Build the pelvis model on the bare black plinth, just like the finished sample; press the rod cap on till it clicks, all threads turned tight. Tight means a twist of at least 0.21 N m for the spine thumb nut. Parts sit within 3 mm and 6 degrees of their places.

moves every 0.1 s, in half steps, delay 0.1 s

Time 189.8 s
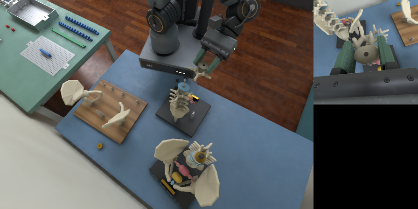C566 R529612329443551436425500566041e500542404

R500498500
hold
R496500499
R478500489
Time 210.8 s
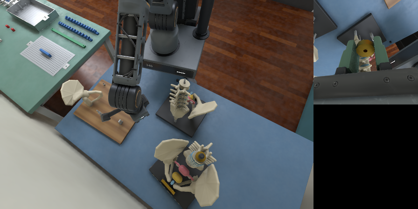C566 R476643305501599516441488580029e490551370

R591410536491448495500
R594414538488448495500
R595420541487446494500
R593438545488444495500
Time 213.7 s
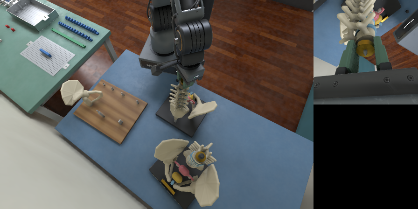C566 R517626324500600500468500595029e499542401

R501504499499610499500
R501504499499610499500
R500504500500610500500
R500504500500610500500
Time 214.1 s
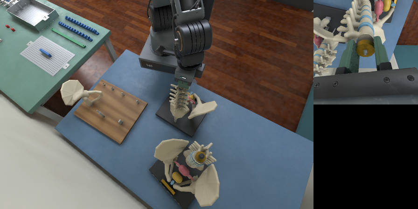C566 R517626324500600500548500588029e500542400

R500504500499610499500
R500504500499610499500
R500504503500610500500
R500504503500610500500
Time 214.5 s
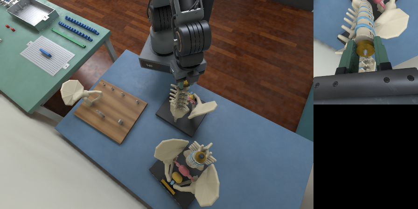C566 R517626324500600499597500525029e500542400

R500504503500612500500
R500504503500612500500
R500504503500610500500
R502504504499610499500
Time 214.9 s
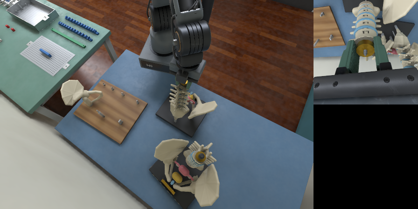C566 R516626324500600500584500445029e500542400

R502504504499610499500
R502504504500612500500
R502504504500610500500
R502504504500610500500
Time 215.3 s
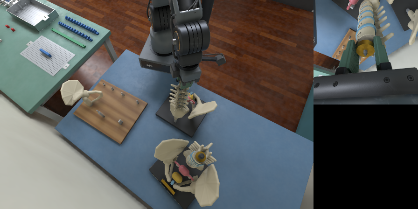C566 R516626324500600500517500401029e499542400

R504504504500610500500
R504504504499610499500
R504504504499610499500
R503502503500602500500
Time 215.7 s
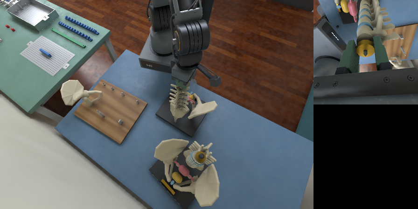C566 R516626325500600500439500421029e499542401

R503502503500564500500
R503502503500524500500
hold
hold
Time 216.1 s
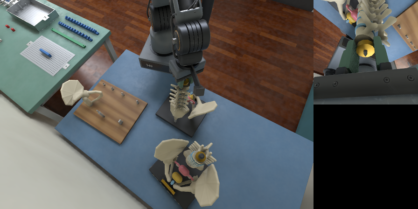C566 R516626325500600500409500459029e499542401

R501504501500500500510
R501504501500500500508
hold
hold
hold
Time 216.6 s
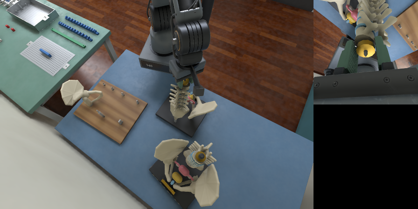C566 R516626325500600500409500459037e499542401

hold
R500498500500498500500
R501498499500484500500
R503500497500466500500
R501500496500436500500
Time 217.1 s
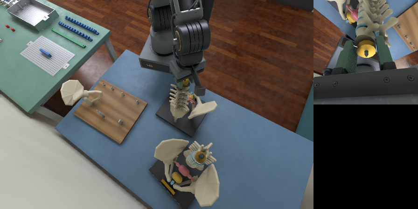C566 R517626325500600500411500455037e499542401

R500500497500408500500
R500500500501396501500
R500500500501394501500
R500500500501396499500
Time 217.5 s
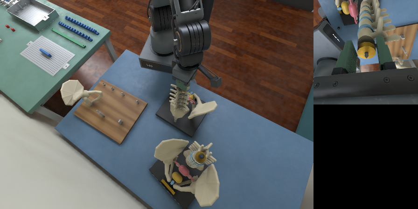C566 R517626324500600500454500411037e500542400

R499500501501396499500
R499500501500394500500
R500500500500394500500
R500500500500394500500
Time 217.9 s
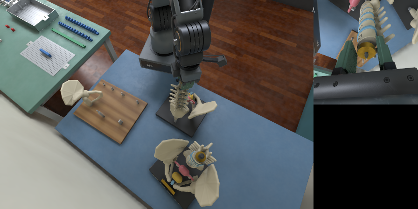C566 R517626325500600500531500405037e499542400

R500500500501394501500
R500500500501394501500
R500500500501394499500
R500500500501394499500
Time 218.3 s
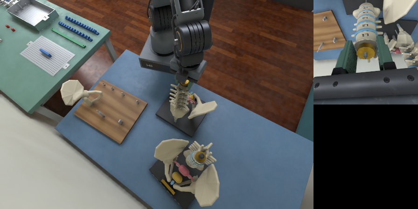C566 R517626325500600500590500457037e500542400

R500500500500394500500
R500500500500394500500
R500500500500394500500
R500500500500396500500
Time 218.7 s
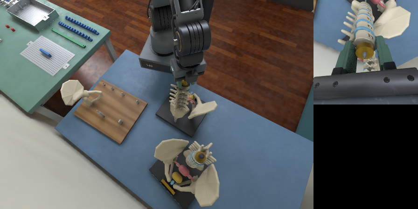C566 R517626325500600500594500535037e499542400

R500500500501394501500
R500500500501392501500
R499500499500394500500
R499500499500394500500
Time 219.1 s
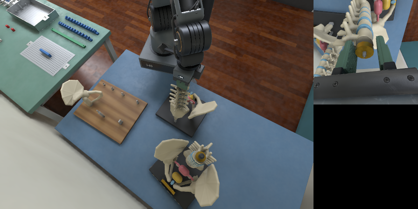C566 R517626325500600500540500592037e500542400

R500500500500394500500
R500500500500394500500
R500500500500394500500
R500500500501394501500
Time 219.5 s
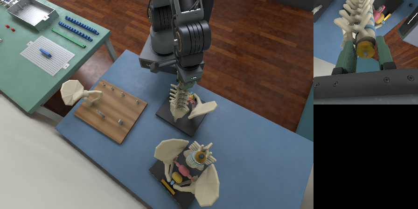C566 R517626324500600500462500592037e500542400

R500500500501394501500
R500500500501394499500
R499500501501402499500
R500500500500440500500
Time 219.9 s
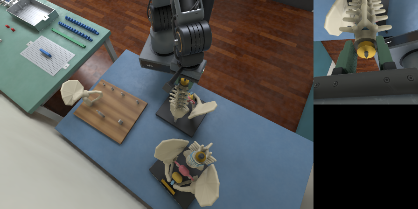C566 R517626324500600500407500537037e500542400

R500500500500478500500
hold
hold
R500500500500502500463
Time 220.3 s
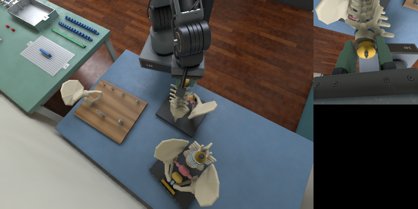C566 R517626324500600500400500510037e500542400

hold
hold
hold
hold
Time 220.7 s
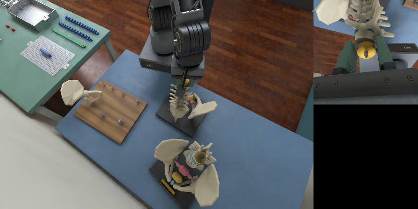C566 R517626324500600500401500511037e500542400

hold
R503498500500506500500
R503498500500544500500
R503498500499586499500
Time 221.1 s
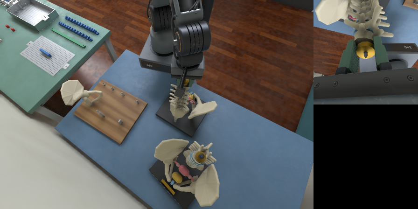C566 R517626324500600500401500517029e500542400

R501498499499606499500
R500498500500610500500
R500498500500610500500
R500498500499608501500
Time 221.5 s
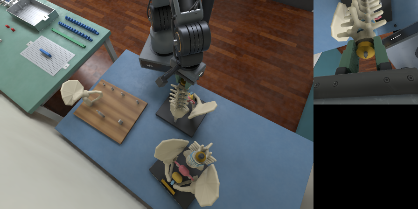C566 R517626324500600500434500575029e500542400

R500498500499608501500
R501498501500610500500
R501498501499610499500
R501498501497608500500
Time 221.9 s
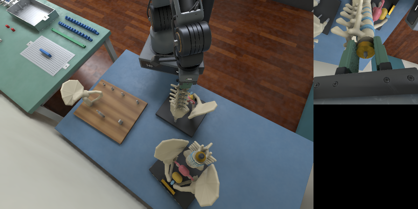C566 R517627324500600500510500599029e500542400

R500498503499610501500
R500498503500610500500
R500498503500608500500
R500498503499608501500
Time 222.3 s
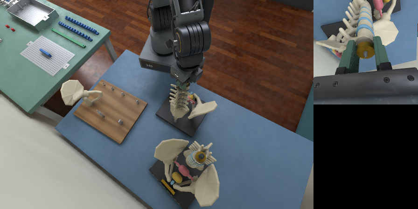C566 R517627324500600500580500560029e500542400

R502498504499610501500
R502498504499610501500
R502498504500608500500
R503498503500608500500
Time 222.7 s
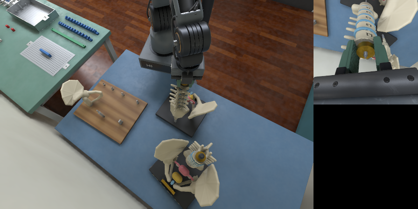C566 R517627324500600500598500482029e500542400

R503498503500610500500
R503498503499608501500
R503498503499608501500
R503498503499610499500
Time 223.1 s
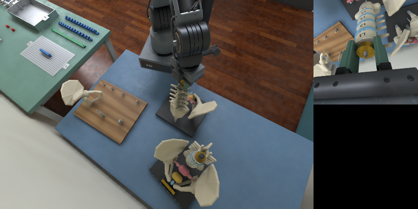C566 R516627324500600500554500416029e500542400

R503498503499610499500
R504498501499608499500
R504498501499608499500
R504498501499608501500
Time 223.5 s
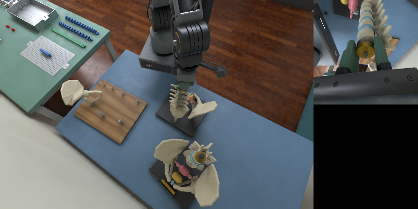C566 R516627324500600500475501403029e500542400

R504498501499608501500
R503498500497600500500
R503498500497564500500
hold
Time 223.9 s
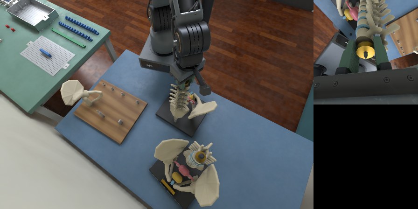C566 R516627324500600501413500450029e500542400

R503498500500504500500
hold
R503498500500498500510
R503498500500498500508
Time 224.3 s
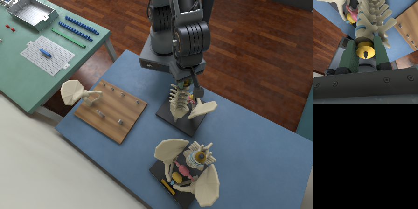C566 R516627324500600501409500460029e500542400

hold
hold
hold
hold
R500500500500492500500
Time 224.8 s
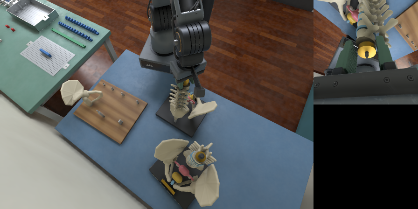C566 R517626324500600500409500459037e500542400

R500500500500454500500
R500500500500414500500
R499500501500396500500
R500500500500392500500
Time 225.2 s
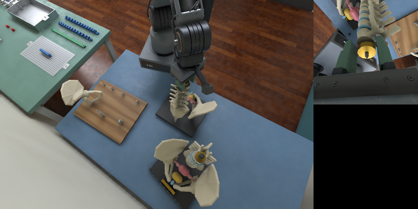C566 R517626324500600500427500431037e500542400

R500500500500390500500
R500500500501392499500
R500500500501392499500
R500500500500390500500
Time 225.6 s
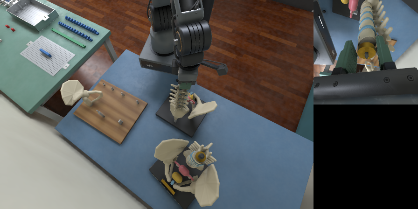C566 R517626324500600500500500400037e500542400

R500500500500390500500
R500500500501392501500
R499500499501392501500
R500500500500392500500
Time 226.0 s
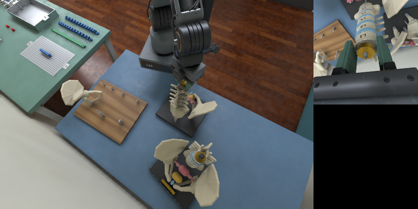C566 R517626324500600500574500433037e500542400

R499498501501392499500
R499498501501392499500
R500500500500392500500
R500500500500392500500
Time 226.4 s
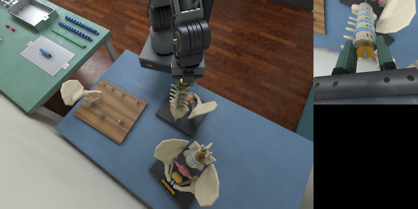C566 R517626325501600500600499508037e499542400

R500500500500392500500
R500500500500390500500
R500500500501390501500
R500500500501390501500
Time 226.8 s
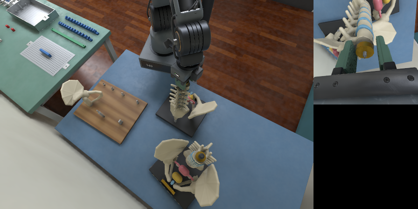C566 R517626325501600500562500578037e499542401

R500500500500392500500
R500500500500392500500
R500500500500392500500
R500500500500390500500
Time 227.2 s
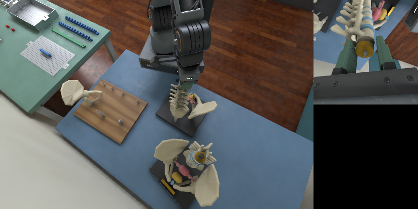C566 R517626325500600500485500599037e499542400

R499500499500390500500
R499500499500392500500
R500500500501392501500
R500500500501398501500
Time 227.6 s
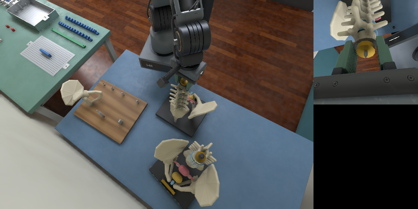C566 R517626324500600500417500556037e500542400

R500500500501436499500
hold
R500500500500498500500
hold
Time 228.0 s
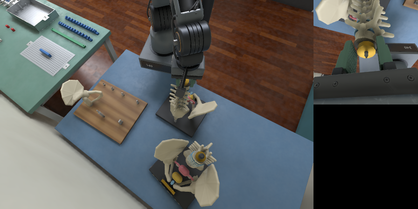C566 R517626324500600500401500510037e500542400

R500500500500500500463
hold
hold
hold
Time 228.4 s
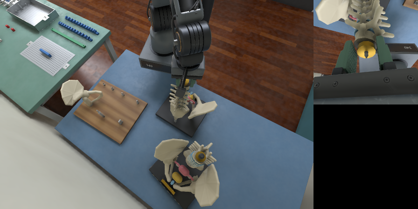C566 R517626324500600500401500510036e500542400

hold
hold
R503500500500508500500
R503500500500546500500
